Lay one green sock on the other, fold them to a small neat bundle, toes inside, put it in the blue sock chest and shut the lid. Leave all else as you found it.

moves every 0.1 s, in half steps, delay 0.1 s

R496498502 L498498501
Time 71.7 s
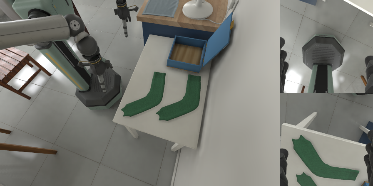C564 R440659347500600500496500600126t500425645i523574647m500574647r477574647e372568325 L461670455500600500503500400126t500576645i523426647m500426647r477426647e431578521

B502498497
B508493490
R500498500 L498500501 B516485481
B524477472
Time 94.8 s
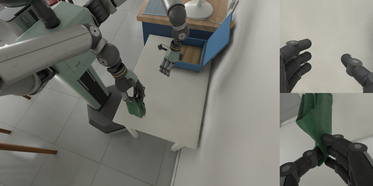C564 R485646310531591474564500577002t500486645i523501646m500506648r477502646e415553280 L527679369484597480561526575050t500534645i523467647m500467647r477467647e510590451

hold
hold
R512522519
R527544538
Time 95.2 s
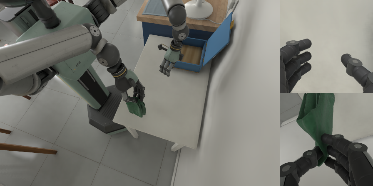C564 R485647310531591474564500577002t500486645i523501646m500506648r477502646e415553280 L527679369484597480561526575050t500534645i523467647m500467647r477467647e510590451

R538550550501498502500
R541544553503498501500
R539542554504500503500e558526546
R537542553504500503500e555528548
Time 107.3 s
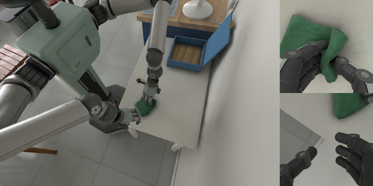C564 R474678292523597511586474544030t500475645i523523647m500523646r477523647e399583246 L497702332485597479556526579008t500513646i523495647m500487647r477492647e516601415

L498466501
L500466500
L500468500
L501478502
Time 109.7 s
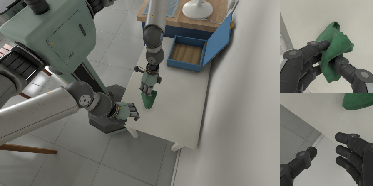C564 R474659292523597511586474544030t500475645i523523647m500523646r477523647e398565247 L497674332485597479556526579008t500512646i523497646m500487648r477494647e515579418

R498458501e504460500 L498458501e501460497
R498466501e506464499 L499468503e503466496
R499480503e509474500 L499482503e503478496
hold
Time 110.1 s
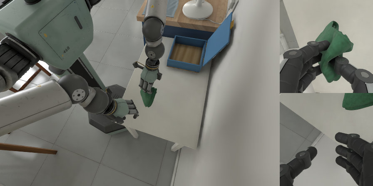C564 R474652292523597511586474544030t500475645i523523647m500523646r477523647e399557246 L497666332485597479556526579008t500512646i523497646m500487648r477494646e515570417

hold
hold
hold
hold
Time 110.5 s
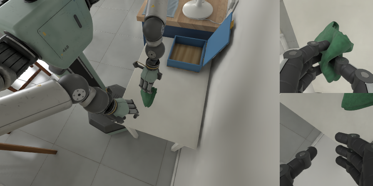C564 R474652292523597512586474544030t500475645i523523647m500523646r477523647e399555246 L497666332485597479556526579008t500512646i523497646m500487648r477494646e515569417

hold
R498498501
hold
hold
hold
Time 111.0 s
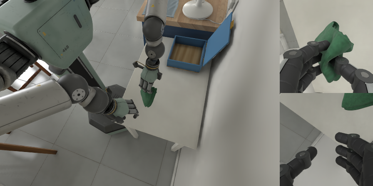C564 R474651292523597511586474544030t500475645i523523647m500523646r477523647e399555246 L497666332485597479556526579008t500512646i523497646m500487648r477494646e515569417

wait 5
L517496525498486501500
L538494548497472499500
L554494564496464500500
L559494570496460500500e497506585
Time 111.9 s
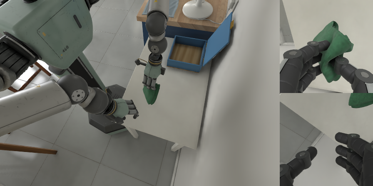C564 R474652292523597512586474544030t500475645i523523647m500523646r477523647e399555246 L503665338488596476545527585008t500512646i523497646m500487648r477494646e516570424

L567494576496454502500m500508497e492508592
L571494580496452502500e487514595
L574498585496450500500e481518593
L573498584496450500500e477518586
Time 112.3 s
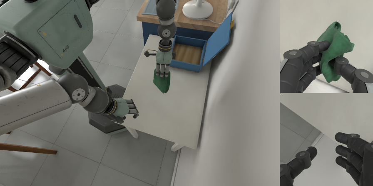C564 R474652292523597512586474544030t500475645i523523647m500523646r477523647e399555246 L518665354496595470513531594008t500512646i523497646m500487648r477494646e514572445

L573498584497448499500e476518576
L573498584496448497500e474514566
L574500585496448497500
L574502585498448496500
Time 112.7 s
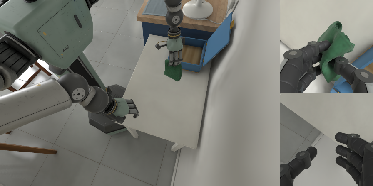C564 R474651292523597511586474544030t500475645i523523647m500523646r477523647e399555246 L535665372509594467477534591008t500512646i523497646m500487648r477494646e508575463

L575502583496448497500
L574502581494450497500
L571504580495450496500
L568506577495452496500e481510528
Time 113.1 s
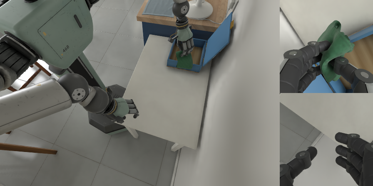C564 R474651292523597511586474544030t500475645i523523647m500523646r477523647e399555246 L550665388521593469449537577007t500512646i523497646m500487648r477494646e502580475

L564508570495456496500
L563508569497456495500
L558512564497458495500
L554512560497462495500
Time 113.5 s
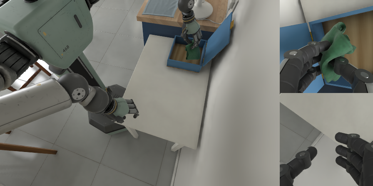C564 R474651292523597511586474544030t500475645i523523647m500523646r477523647e399556246 L567667406534591476425542551007t500512646i523497646m500487648r477494646e498583480

L533506537498476496500
L509500513
hold
L496496497501500497500
